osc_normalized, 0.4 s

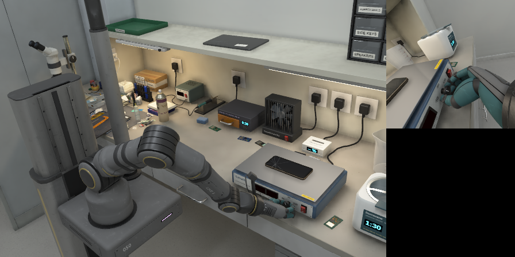R 430 395 29, -8 89 -44, 98 -1 -21, 16, tips 13 24 104, 20 52 104, 5 53 105. Camera 872 -408 810, -63 61 -47, 73 68 -9

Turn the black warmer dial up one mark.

[0.000, 0.000, 0.000, 0.005, 0.397, 0.011, 0.97, 0.000, 0.000, 0.000, 0.000, 0.000, 0.000, 0.000, 0.000, 0.000]
